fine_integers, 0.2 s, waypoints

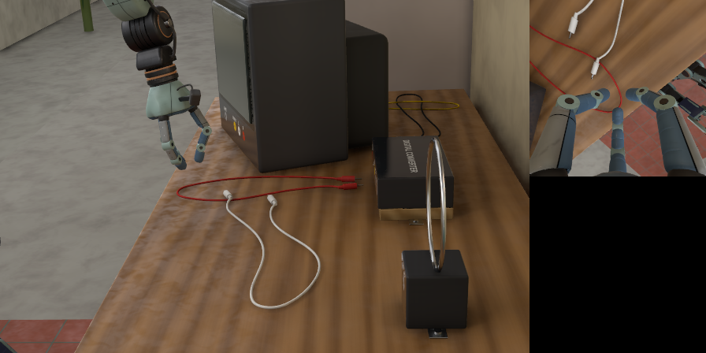R 358 244 84, 21 -12 -97, -95 -28 -17, 28, tips 0 -22 147, 19 11 147, -19 11 147. Base. Camera 649 -1134 569, -10 93 -35, 99 8 -6
35831,24444,8376,-24560,18723,-3807,2788,0,-2201,14680,1898,1108,14682,-1892,1090,14666,0,0,0

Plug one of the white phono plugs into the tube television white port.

37020,24257,6276,-24849,18267,-3793,2787,0,-2205,14702,1889,1134,14691,-1898,1102,14662,2,-11,-3
